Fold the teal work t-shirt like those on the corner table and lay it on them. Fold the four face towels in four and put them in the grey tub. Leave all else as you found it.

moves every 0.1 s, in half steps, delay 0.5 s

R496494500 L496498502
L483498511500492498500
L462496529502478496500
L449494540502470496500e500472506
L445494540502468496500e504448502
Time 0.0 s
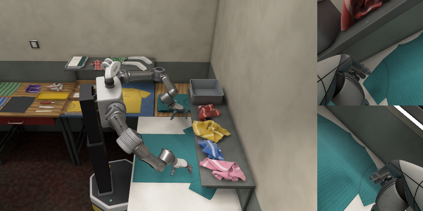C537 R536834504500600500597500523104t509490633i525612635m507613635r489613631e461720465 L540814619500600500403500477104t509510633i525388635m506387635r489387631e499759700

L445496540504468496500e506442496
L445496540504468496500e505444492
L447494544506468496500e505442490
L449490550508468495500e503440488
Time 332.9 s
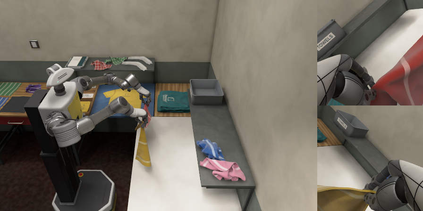C537 R473750530508600503594491534000t519554631i528565638m503549634r489549631e394690445 L471799645500600500402500521000t519448630i525433636m506435635r489442631e390778711

Rt502520489 L498498498t501481490
Rt502520489 Lt501481490
Rt502520489 Lt501481490
Rt502520489 Lt501481490
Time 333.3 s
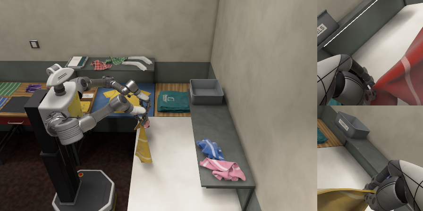C537 R472749534508600503594491534000t519554631i528565638m503549634r489549631e397689448 L470812645500600500402500521000t519448630i525433636m506435635r489442631e384786710

R496498498t502520489 Lt501481490
R496498496t502520489 Lt501481490
Rt502520489 Lt501481490
Rt502520489 Lt501481490
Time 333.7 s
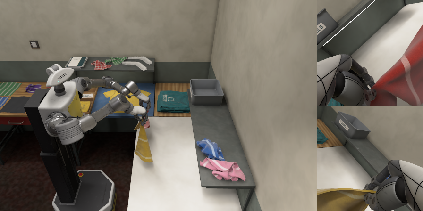C537 R472749534508600503594491534000t519554631i528565638m503549634r489549631e397689448 L470812645500600500402500521000t519448630i525433636m506435635r489442631e384787710

Rt502520489 Lt501481490
Rt502520489 Lt501481490
Rt502520489 Lt501481490
Rt502520489 Lt501481490
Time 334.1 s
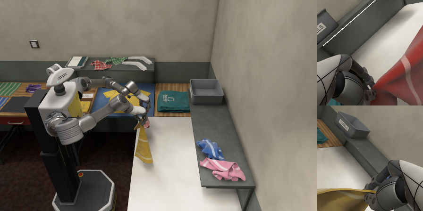C537 R472749534508600503594491534000t519554631i528565638m503549634r489549631e397689448 L470812645500600500402500521000t519448630i525433636m506435635r489442631e384787710

Rt502520489 Lt501481490
Rt502520489 Lt501481490
Rt502520489 Lt501481490
Rt502520489 Lt501481490
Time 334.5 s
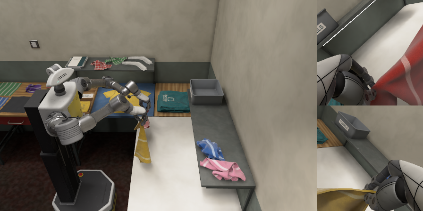C537 R472749534508600503594491534000t519554631i528565638m503549634r489549631e397689448 L470812645500600500402500521000t519448630i525433636m506435635r489442631e384787710

Rt502520489 Lt501481490
Rt502520489 Lt501481490
Rt502520489 Lt501481490
Rt502520489 Lt501481490
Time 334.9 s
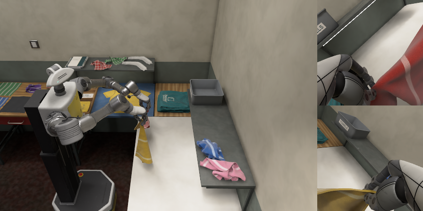C537 R472749534508600503594491534000t519554631i528565638m503549634r489549631e397689448 L470812645500600500402500521000t519448630i525433636m506435635r489442631e384787710

Rt502520489 Lt501481490
Rt502520489 Lt501481490
Rt502520489 Lt501481490
Rt502520489 Lt501481490
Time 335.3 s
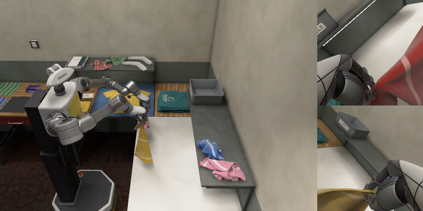C537 R472749534508600503594491534000t519554631i528565638m503549634r489549631e397689448 L470812645500600500402500521000t519448630i525433636m506435635r489442631e384787710

Rt502520489 Lt501481490
Rt502520489 Lt501481490
Rt502520489 Lt501481490
Rt502520489 Lt501481490
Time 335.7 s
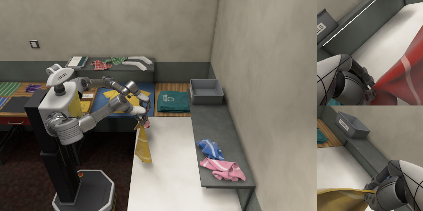C537 R472749534508600503594491534000t519554631i528565638m503549634r489549631e397689448 L470812645500600500402500521000t519448630i525433636m506435635r489442631e384787710

Rt502520489 Lt501481490
Rt502520489 Lt501481490
Rt502520489 Lt501481490
Rt502520489 Lt501481490
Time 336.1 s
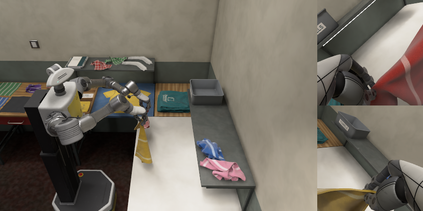C537 R472749534508600503594491534000t519554631i528565638m503549634r489549631e397689448 L470812645500600500402500521000t519448630i525433636m506435635r489442631e384787710

Rt502520489 Lt501481490
Rt502520489 Lt501481490
Rt502520489 Lt501481490
Rt502520489 Lt501481490
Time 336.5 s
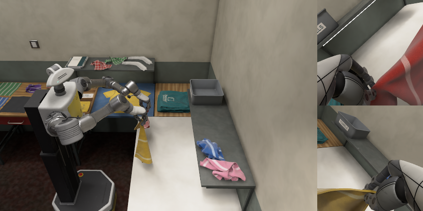C537 R472749534508600503594491534000t519554631i528565638m503549634r489549631e397689448 L470812645500600500402500521000t519448630i525433636m506435635r489442631e384787710

Rt502520489 Lt501481490
Rt502520489 Lt501481490
Rt502520489 Lt501481490
Rt502520489 Lt501481490
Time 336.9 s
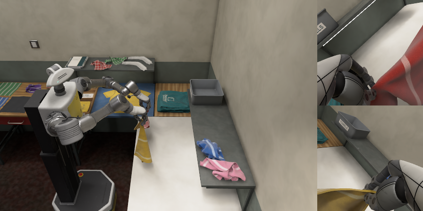C537 R472749534508600503594491534000t519554631i528565638m503549634r489549631e397689448 L470812645500600500402500521000t519448630i525433636m506435635r489442631e384787710

Rt502520489 Lt501481490
Rt502520489 Lt501481490
Rt502520489 Lt501481490
Rt502520489 Lt501481490
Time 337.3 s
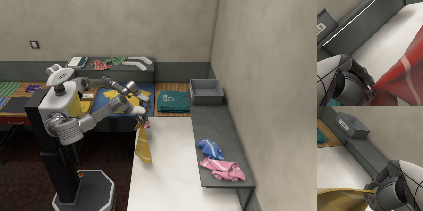C537 R472749534508600503594491534000t519554631i528565638m503549634r489549631e397689448 L470812645500600500402500521000t519448630i525433636m506435635r489442631e384787710

Rt502520489 Lt501481490
Rt502520489 Lt501481490
Rt502520489 Lt501481490
Rt502520489 Lt501481490
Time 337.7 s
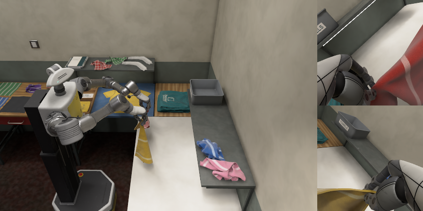C537 R472749534508600503594491534000t519554631i528565638m503549634r489549631e397689448 L470812645500600500402500521000t519448630i525433636m506435635r489442631e384787710

Rt502520489 Lt501481490
Rt502520489 L498500500t501481490
R508510501t502520489 L510514501500500498500t501481490
R523528506t502520489 L524532504499500492500t501481490
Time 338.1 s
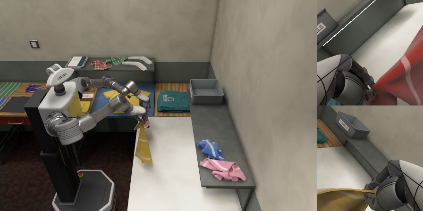C537 R472749534508600503594491534000t519554631i528565638m503549634r489549631e397689448 L470812645500600500402500521000t519448630i525433636m506435635r489442631e384787710

R533540510t502520489e535514518 L533544508497500490500t501481490
R533540510t502520489e535514520 L533548510497500490500t501481490
R531536510t502520489e535518518 L535544508497500490500t501481490
R533534510t502520489e535520518 L538538505499500490500t501481490
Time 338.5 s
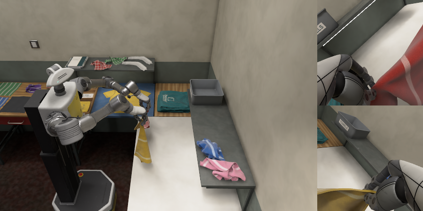C537 R472750534508600503594491534000t519554631i528565638m503549634r489549631e397689448 L471813646500600500402500521000t519448630i525433636m506435635r489442631e384787710

R535534508t502520489 L542536503499500492500t501481490
R537532509t502520489 L544536505499500492500t501481490
R539532509t502520489 L544536505499500492500t501481490
R539530511t502520489 L544534505499500492500t501481490
